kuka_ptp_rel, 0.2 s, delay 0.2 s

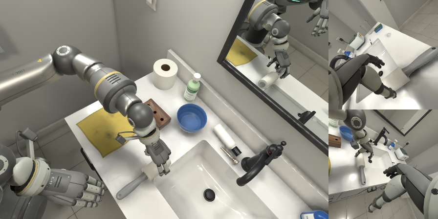R joints 147 17 -84 108 -100 96 -90, 606 52 234, 0 0 -100, 100 0 0, 81, tips 13 -10 103, 18 89 104, 3 90 105, -11 90 102, -24 88 86. L joints -49 134 83 85 100 -53 -7, 779 173 87, 0 0 -100, -73 68 0, 72, tips 13 3 104, 20 -82 105, 5 -82 105, -8 -34 55, -18 -33 50. Torso joints 127. Camera 760 -15 743, 4 52 -85, 99 11 11

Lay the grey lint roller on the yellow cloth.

R: PTP_REL {A1 -0.04, A2 -0.05, A3 -0.04, A4 -0.10, A5 -0.04, A6 -0.04, A7 -0.06}
L: PTP_REL {A1 -0.08, A2 0.05, A3 -0.03, A4 -0.07, A5 0.00, A6 0.07, A7 -0.02}
L: GRIP(72.1)
